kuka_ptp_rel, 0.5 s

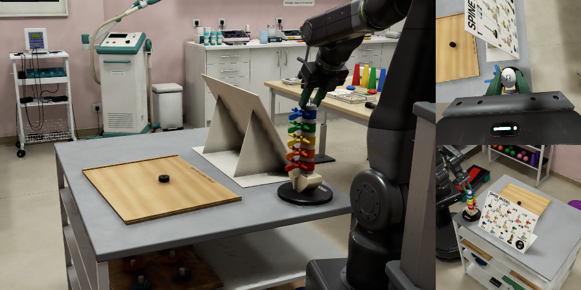R joints -17 -1 106 1 42 -2, 461 53 260, 52 16 -84, 31 -95 0, 32. Torso joints 460. Base. Camera -787 415 528, 95 -9 -29, -10 -100 0

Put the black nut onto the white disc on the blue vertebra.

GRIP(46.5)
